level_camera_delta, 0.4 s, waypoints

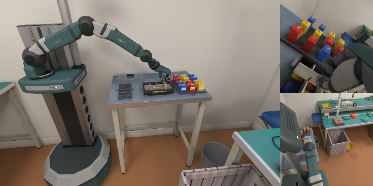R 160 430 907, 9 99 11, 100 -9 -1, 0, tips 16 39 124, 16 52 126, 6 45 64. Base. Camera 497, -2 49 87, 100 3 0

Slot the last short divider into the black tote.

R500504500501501501500t500506497i501493498m500500500 B500500501
